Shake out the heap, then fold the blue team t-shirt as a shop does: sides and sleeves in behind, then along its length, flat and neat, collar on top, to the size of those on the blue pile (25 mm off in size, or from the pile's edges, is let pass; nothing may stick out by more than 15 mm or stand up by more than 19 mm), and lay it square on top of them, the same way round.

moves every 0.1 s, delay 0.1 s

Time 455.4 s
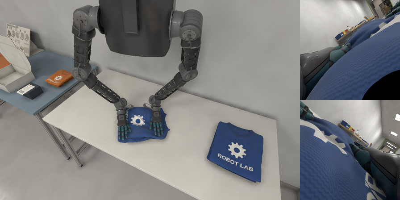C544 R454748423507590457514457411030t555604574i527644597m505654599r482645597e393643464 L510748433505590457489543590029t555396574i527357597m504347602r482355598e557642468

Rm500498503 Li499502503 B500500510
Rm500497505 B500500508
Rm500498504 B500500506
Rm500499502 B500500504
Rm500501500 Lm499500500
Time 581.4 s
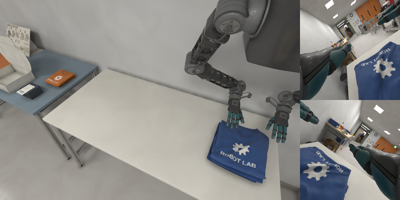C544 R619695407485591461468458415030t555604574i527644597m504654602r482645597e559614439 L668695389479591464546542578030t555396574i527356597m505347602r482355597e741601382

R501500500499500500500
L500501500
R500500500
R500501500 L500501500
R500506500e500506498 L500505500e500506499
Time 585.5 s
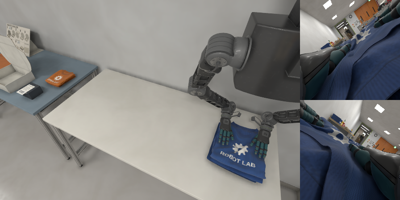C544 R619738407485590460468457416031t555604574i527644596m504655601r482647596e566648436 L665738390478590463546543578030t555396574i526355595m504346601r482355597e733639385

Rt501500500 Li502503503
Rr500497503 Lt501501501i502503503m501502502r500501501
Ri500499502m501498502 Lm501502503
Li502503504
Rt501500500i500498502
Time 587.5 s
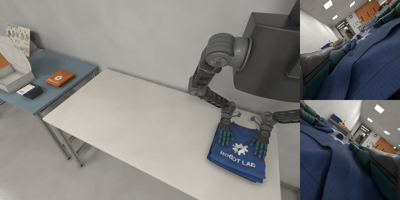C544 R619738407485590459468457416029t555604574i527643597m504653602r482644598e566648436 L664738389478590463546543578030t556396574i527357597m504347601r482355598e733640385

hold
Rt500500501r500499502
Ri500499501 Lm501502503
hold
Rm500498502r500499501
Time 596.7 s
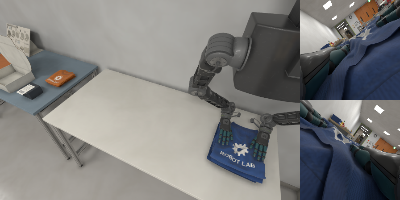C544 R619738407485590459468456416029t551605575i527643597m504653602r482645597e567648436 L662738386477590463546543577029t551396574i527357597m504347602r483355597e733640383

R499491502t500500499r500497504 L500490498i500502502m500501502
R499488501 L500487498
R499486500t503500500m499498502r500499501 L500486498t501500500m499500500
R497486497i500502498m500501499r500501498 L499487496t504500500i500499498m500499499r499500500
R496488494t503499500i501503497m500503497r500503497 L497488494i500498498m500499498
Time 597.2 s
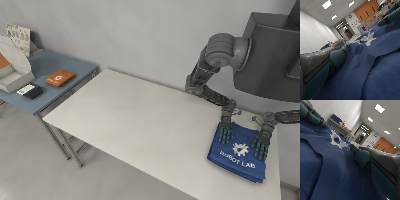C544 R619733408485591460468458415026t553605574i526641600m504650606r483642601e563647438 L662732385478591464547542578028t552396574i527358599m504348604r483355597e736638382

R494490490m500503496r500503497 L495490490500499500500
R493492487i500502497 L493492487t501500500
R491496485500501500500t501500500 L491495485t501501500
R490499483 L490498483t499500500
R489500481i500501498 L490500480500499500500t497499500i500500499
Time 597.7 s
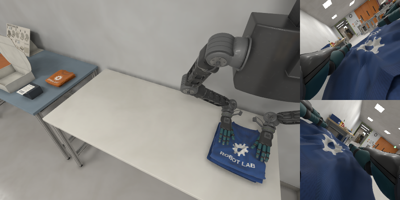C544 R615729401485591461467458416029t556604574i526642599m504653602r483645598e555647437 L658728378479591464546542578030t557397574i527356597m504347602r482355597e739636379

R488500480500501500500 L489501479t494498500
R488500480 L489500479500499500500t498499500
R489500481e490502491 L489500480t502501500
R489501481e490502490 L490500480
R489501482499501500500 L490500482500499501500t502501500i500500501
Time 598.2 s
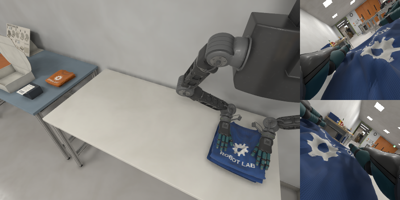C544 R609729390484591461466458416028t556604574i526641600m504653602r483645598e549647433 L652728367480591464545542579029t554396574i527356596m504347602r482355597e738637376

R491500485 L491500485
R493501488 L493501487500499500500
R494504490 L495504489
R496507493 L496507493i500500499
R498510497 L498510497
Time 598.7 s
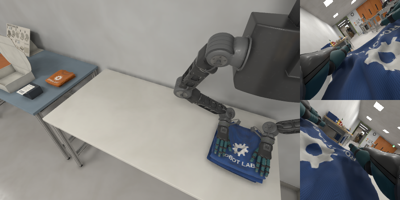C544 R605730384484591461465458416028t556604574i526641600m504653602r483645598e546647431 L649729360480591463544542580030t555396574i527356597m504347602r482355597e737639374

R499512499 L500512499i500500499
R500513499 L500513500
R500514500 L500514500
R501514500 L500514500
R501513500 L500513500i500500501
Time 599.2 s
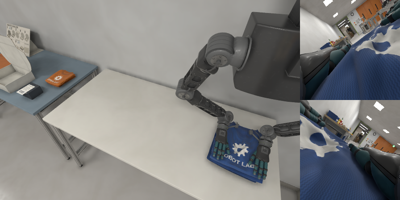C544 R605736383484590460465457417028t556604574i526641600m504653602r483645597e549649430 L649736360480591463544542580029t555396574i527357596m504347602r482355597e733641374

R500508500i501503496 L500508500
Ri501502496m500499502r500499501
L501502500
Ri501502496m500498503r500498502
Ri501502496m500497504r500498503 Li499502502r501501501
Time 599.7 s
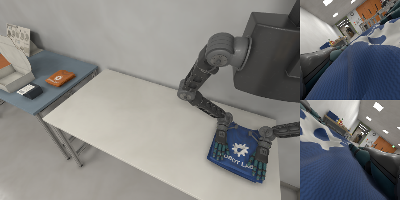C544 R605738383484590459465456417030t555604574i526644596m505655600r483646596e551650429 L648739360479591464544542580030t555396574i527355596m504347602r482355597e731643374

R500503501i501502496r500497503
Ri501502495
Ri501503494m499496504r499497503
Rt501499501i502503493
Ri502504492m499496504r499497503 Lt501500500
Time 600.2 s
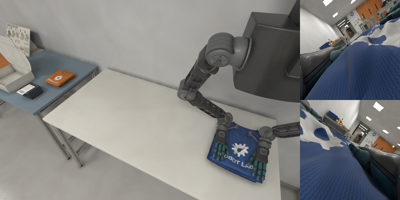C544 R605738383484590459465456417032t555604574i527647592m505655600r482645597e551650429 L648739360479591464544542580030t555396574i527356597m504347602r483355597e731643374

Ri501501497m499496505 Lr499500501
Ri499499503m500495505
Ri499497506r500498503 L501502500
Ri499496506m500495505
R499503501502501500500i499496505
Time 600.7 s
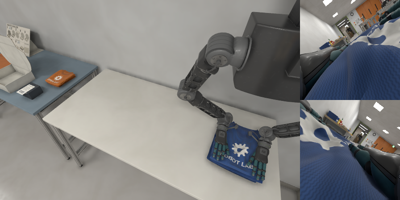C544 R605738383484590459465456417031t555604575i527646594m505654601r482645597e551650429 L648739360479591464544542580030t557396574i527356597m504347602r482355597e731643374

Rt501499500m499495506 Li499502502r500501500
Ri499497503 Lr500501500
Lr500501499
R500503501i499498503 Lr500501499
Rt501500500 Lr500501499
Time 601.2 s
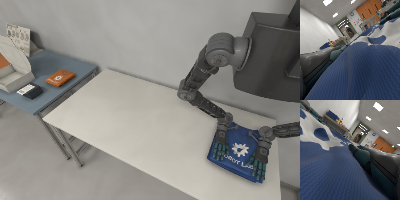C544 R605738383483590460465456417030t555604574i527644596m505654602r483645598e552650429 L648738360479591463544542579029t556396574i526357597m504347602r483357600e731643374

Rm498495506 Li500500501r500501498
Ri500498502 Lt499500501r499500496
Li500501501r499496492
R499503501i500498502r499497503 Lt500500501i500500499
Lt501500500i500501500r500497497
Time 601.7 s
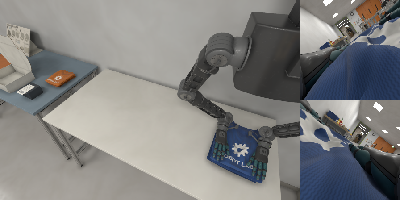C544 R605738383483590460465456417030t556604574i527644597m505653602r482645598e552650429 L648739360479591464544542580030t556397575i527356597m504347602r482353593e731643374

Rm498495505 Lr500498500
Rr500498502 Lr500499501
Lt498500500i499501502r501502504
Lr501504505
Lt499500500
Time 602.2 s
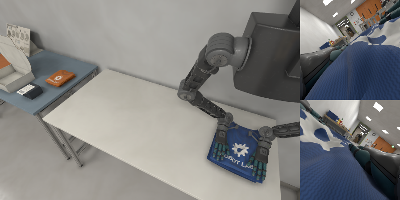C544 R605738383483590460465456417030t556604574i527643597m504653602r482644598e552650429 L649739360480591464544542580030t555396574i527356596m504347602r482353595e731643374

hold
Rm499496504r500499502
Li499502501
R499501501r500498502 L501499500
R499495501r500499501e498493498 L501494500t501500500e498494499
R499488501r500498501e499484498 L501486501e497486499
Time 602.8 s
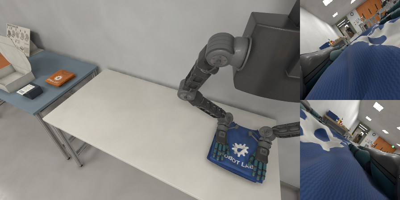C544 R605738383483590460465457417029t556604574i527643597m504653602r482645598e551649429 L649738360480591464544542580029t555396574i526358597m504347602r483355597e732642374

R499480501e499478499 L500479500i500501501e498479500
R500474501i500501499m499500500r500500499e497476501 L500474500i501500500e501477500
R500472500m501503497r500502498e496476502 L500472500i501498499e503476500
R500476500m501504496e498478501 L500476500e501478500
R500479500i500501499e500479500 L500479500e499479500
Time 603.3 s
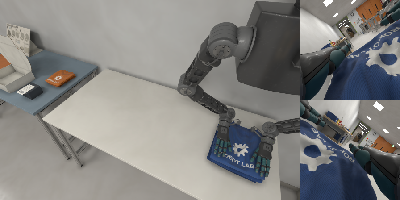C544 R605726383484591461465458416029t556604574i526643598m504652604r482645597e550637429 L649725360480591463544542580030t556396574i527357597m504347602r483355597e732630374

R500480500e501479500 L500480499e499480500
R500480500e501479500 L500480499e499480500
R501480500e501479500 L500480500e499480500
R500480500e501479500 L500480500e499479500
R500479500e500479500 L500479500e499479500
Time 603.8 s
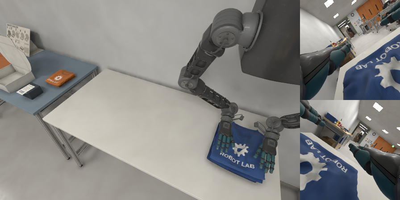C544 R605715383484591461465458416030t556604574i527644597m504653602r482645597e550626429 L649714360480591463544542580030t556396574i527356597m504347602r483355597e732618374

R500480500e500479499 L500480500e499479500
R500484500e503480498 L500483500e497481501
R500490500e504485498 L500490500e496487501
hold
hold
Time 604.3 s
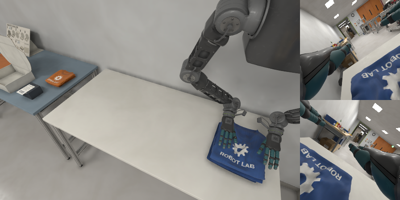C544 R605706383484591461465458417030t556604574i527644597m504653602r482645597e551617428 L649706360480591463544542580030t556396574i527356597m504347602r483355597e731610374

hold
hold
R500500500
R500499502501499500500 L502498501
R500495506503498499500 L506495504502502498500
R500492511505497499500 L509493507504503496500
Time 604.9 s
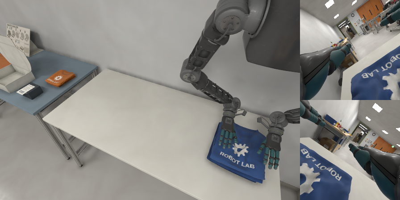C544 R605706384484591462465459416030t556604574i527644597m504653602r482645597e550617429 L649706360480591464544542580030t556396574i527356597m504347602r483355597e733610374

R501491514506496499500 L511491509505504496500
R501490517507496499500 L513490510505504495500
R501488518508495499500 L514489512506504494500
R501487519508495498500 L515487513506505494500
R500487520509495498500 L516486513507506494500
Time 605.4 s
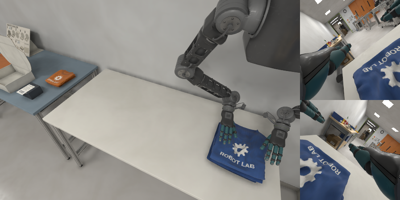C544 R605701393488596473471471409030t556604574i527644597m504653602r482645597e541612433 L656701366486596474553529580030t556396574i527356597m504347602r483355597e742602372

R501486521510494498500 L518486514507506493500
R501485522510494498500 L518486515507506493500
R500485523510494498500 L519485516508506493500
R501485525511494498500 L520485516509506493500
R501485525511494498500 L520485516508506492500
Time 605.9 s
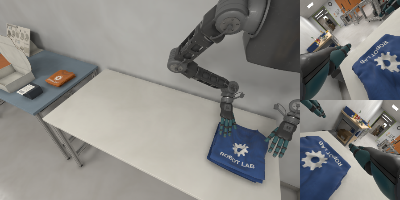C544 R606693405494599490481489402030t556604574i527644597m504653602r482645597e532606437 L666693375497599489564511576030t556396574i527356597m504347602r483355597e752592368

R501484524511493498500 L519485516508506492500
R501484524511493498500e486490501 L519485516508506492500
R501485523511494498500 L519485516508506493500
R501486522510494498500 L519485516508506493500
R502486523510494498500 L518486515508506493500
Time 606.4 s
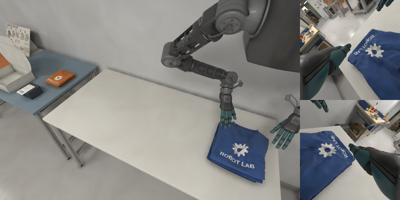C544 R606685419497599510492510401030t556604574i527644597m504653602r482645597e525600439 L677685384510599504573490568030t556396574i527356597m504347602r483355597e758582364

R502487521510494499500 L517487514507506493500
R501488520509495499500 L516488513507505493500
R501489518508496498500 L515489512507505494500
R500490517508496498500 L513490511506505495500
R501491515507496499500 L512491510505504495500
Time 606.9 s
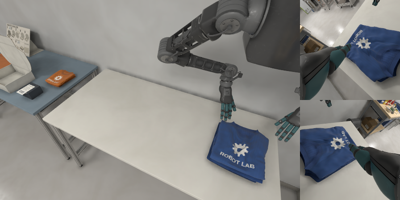C544 R607679430498596526502527404030t556604574i527644597m504653602r482645597e521596440 L686678392522596515577473558030t556396574i527356597m504347602r483355597e761575359

R501492513506496499500 L510492510504503496500
R501494509504497499500 L508495507503502497500
R500497504 L504497503
R500499501501500500500
hold
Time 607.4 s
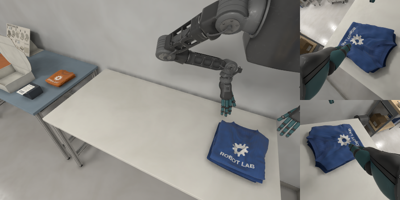C544 R607675435498594534507534406030t556604574i527644597m504653602r482645597e519594441 L690675395528594519578466553030t556396574i527356597m504347602r483355597e762573358

R500500500
R500502498499501500500 L498502499
R501504495497502501500 L495505497498498502500
R502507491494503501500 L493507495496497504500
R503509490493504501500 L491508495495496505500
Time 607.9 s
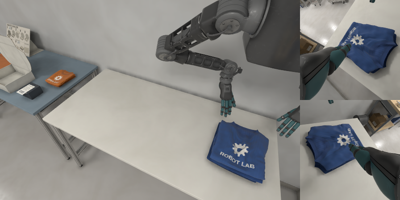C544 R607676434498595531505531405030t556604574i527644597m504653602r482645597e521595441 L689677394526595518577469555030t556396574i527356597m504347602r483355597e762574359

R503510488492504501500 L490510494494496505500
R503511486492505502500 L488511493493495506500
R503512485491506502500e512511498 L487512493493494507500e494514507
R504513485490506502500e513512497 L486512492493494507500
R504513484489506502500 L485513491492494507500
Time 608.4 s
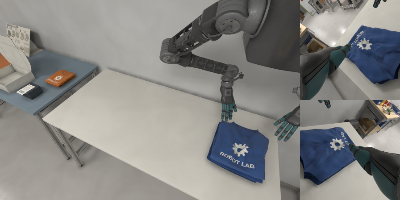C544 R609683426497599516495516401030t556604574i527644597m504653602r482645597e527600441 L682682391514599508574484565030t556396574i527356597m504347602r483355597e759581363

R504514483489506502500 L485514492492494508500
R504515482489507502500 L485515492492494508500
R504515481489507502500 L484516491491493508500
R505515482488507502500 L484516491491493508500
R504516483488506502500 L484515492492493508500
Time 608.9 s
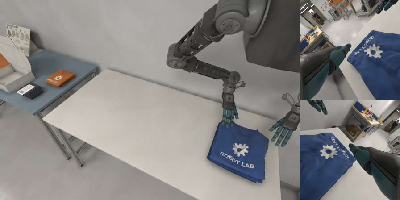C544 R611690417495600498485498401030t556604574i527644597m504653602r482645597e534605441 L675690386502600495568502573030t556396574i527356597m504347602r483355597e754588369

R505515482489506502500 L485515491492493508500
R504515482489507502500 L485514492492494508500
R504514484490507501500 L485514492492494507500
R504513485491505501500 L486513493493494507500
R503512486491505502500 L487512493493495507500
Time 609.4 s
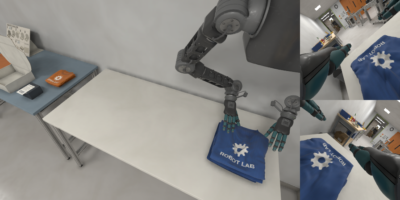C544 R614698406491597477472475407030t556604574i527644597m504653602r482645597e548612438 L665698380488597478556525579030t556396574i527356597m504347602r483355597e744599376

R503512487492505502500 L489511494494496506500
R504510488493504501500 L491511495495496505500
R503509489494504501500 L491509495495496504500
R502506492495503501500 L493507496496497503500
R501503497
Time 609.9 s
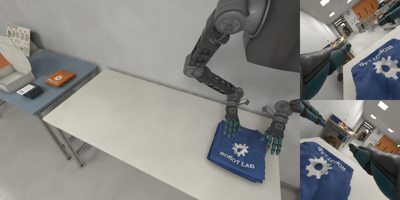C544 R615703399486592465466462414030t556604574i527644597m504653602r482645597e558616435 L659703377481592467546538580030t556396574i527356597m504347602r483355597e736606380

hold
hold
hold
R500502500 L500501500
R500507500e499508498 L500507500e500507499
R500515500e499517498 L500515500e500516499
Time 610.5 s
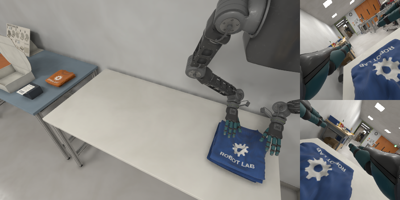C544 R615704399486592464466461415030t556604574i527644597m504653602r482645597e559617435 L659704377480592466546539580030t556396574i527356597m504347602r483355597e735607379

R500522500e500522499 L500522500e500522499
R500526500e503523499 L500526501e497524500
R500526500e503522499 L500526500e497523501
R500522500e501521500 L500522500e499521501
R501520500e500521500 L500520500e501520500
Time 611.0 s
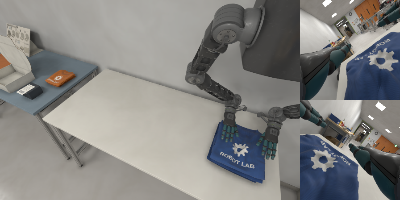C544 R615717399485592464466461415030t556604574i527644597m504653602r482645597e560628434 L659717376480592466546539580030t556396574i527356597m504347602r483355597e735619380

R501520500e500521500 L500520500e500521500
R500520500e500521500 L500520500e500521500
R500518500e498520501 L500518500e501520500
R500513500e495518502 L500513500e504517499
hold
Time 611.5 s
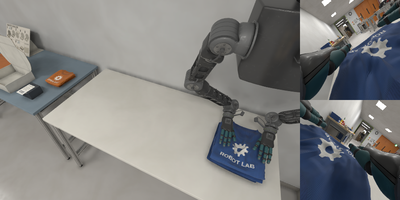C544 R615726399486592464466461415030t556604574i527644597m504653602r482645597e559637434 L659726376480592466546539580030t556396574i527356597m504347602r483355597e735628379

hold
hold
hold
hold
R500503500 L500503500
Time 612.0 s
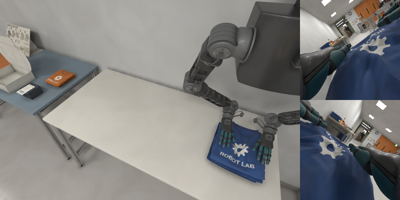C544 R615728399486592464466461415030t556604574i527644597m504653602r482645597e558640435 L659728376480592466546539580030t556396574i527356597m504347602r483355597e736630379

R500505500 L500505500
R500507500 L500507500
R500508500 L500508500
R500509500 L499509500
R500509500 L500509500
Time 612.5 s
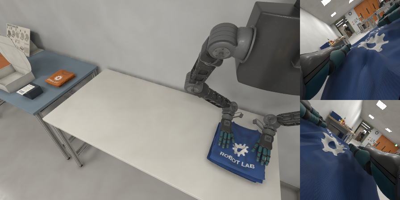C544 R615731399486592464466461415030t556604574i527644597m504653602r482645597e561640434 L659731376480592466546539580030t556396574i527356597m504347602r483355597e733632380

R500510500 L500509500
R500510500 L500510501
R500509500 L500509501
R500508500 L500508500
R501507499 L500508500
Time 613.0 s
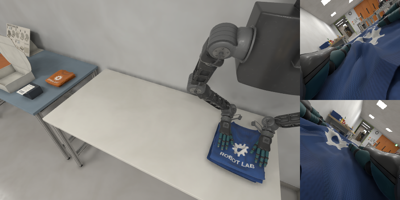C544 R615736399486592464466461415030t556604574i527644597m504653602r482645597e564641432 L659736377480592466546539580030t556396574i527356596m504347601r483355597e730634380

R500506499 L500507500
R499504500
L500502500i500501501
Rt499500500i500499501m500499501r500499501 Lm501501502
R500501500i501498501r500499502
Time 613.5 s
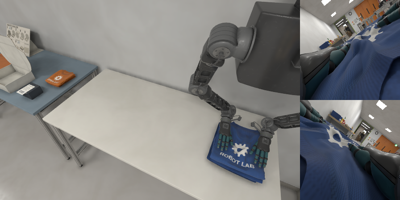C544 R615737399485592463466460415031t556604574i526644596m504654601r482646596e566642432 L659737377480592466546540580030t555396574i527356596m504346601r483355597e729634380

Lr499500501
Ri501498502 Li500501501
Rr500498502 Lm501502502
Rt501500500m500499501r500499501 Li500502501r500500499
Rr500498502
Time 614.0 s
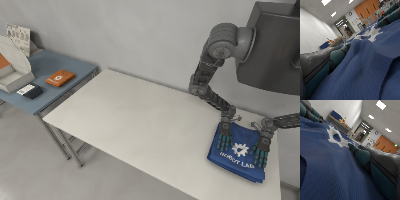C544 R615737399485592463466460415030t555604574i527644596m504654601r482645597e566642432 L658737376480592466545540580030t555396574i527357596m504346601r482355597e729634380

Li500501501m500502502r500499498
Ri500498502 Lt500500501i500501502r500499498
Rm500499502 Lm500502502r500499498
R499502501 L501502500
Lt502501500r500498496
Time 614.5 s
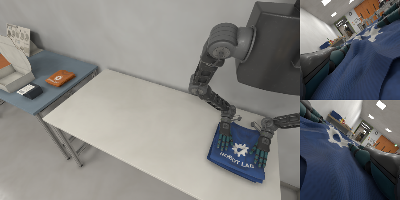C544 R615737399485592463466460415030t556604574i527643596m504654602r482645597e566642432 L659737376480592465545540580029t555396575i527357597m504347602r482356599e729634380

R498502502m501499500 L502502499t501500500r500498495
R497502502t499500500i500498503m500498501 L503502499r500497494
R496502503m500498501 L503502499i500500501r500498494
R496502503 L503502499m500502503r499500500
R496502503 L503503499t499500501r500502503
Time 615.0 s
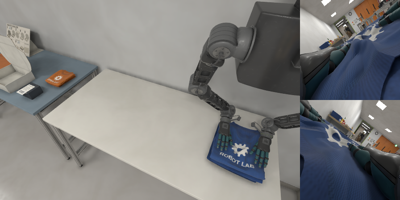C544 R614738399485592463466460415030t555604574i528644597m505653601r483645597e565642432 L659737376480592466546540579030t557396574i527356597m505346601r482353593e729634380

R496502503 L503503498r500503506
R495502503 L504502498i500501501r501502503
Rm499499502 Li500501500m498503503r500500501
R496503502i498498503r499498501 L504503498t498500500
Rt498500500m498499502 Lt500500501i499501500
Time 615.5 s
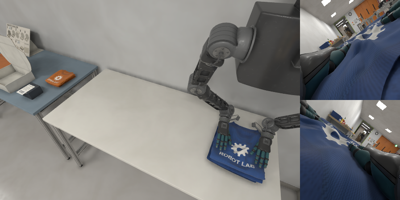C544 R613738400485592463466460415030t555604574i528644597m505653602r483645598e564641432 L660737376480592465546540579030t556396575i528357598m506347602r482355597e729634380

R497502502t498501500 Lt499500500i498501499
Rt497501500 Li498501499m497502502
Rt496501501 Li498501498
Ri498498502m498498502r499499502 Li498500497
Lt499500501i499498494
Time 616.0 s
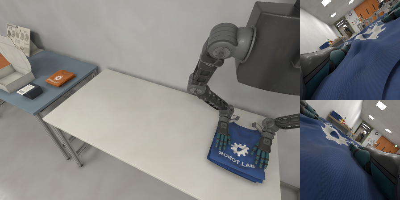C544 R613738400485592463467460415029t552605574i527644597m505654602r482644597e564641432 L660738376480592465546540579029t556396574i526358597m505347602r482355597e729634380

Rt499500500i498498501 Li500499496
Ri498498501
Ri498498501 Li501500502
Rt499501500i498498500 Li501501504m498503503
hold
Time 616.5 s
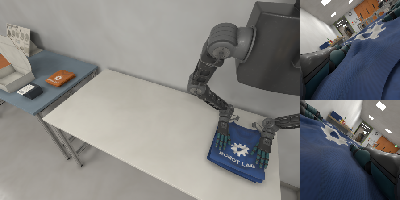C544 R613738400485591462467460415028t551605574i527643598m504653602r482644598e564641432 L660738376480592465546540579030t556396574i527356594m504346601r482355597e729634380

Rt499500500i498500497r500500501 Li500502504m498503504
Rt500499500
Ri500500499m500498501 Li500500501
Rt499500500i501501500
Rt498501500i501501500
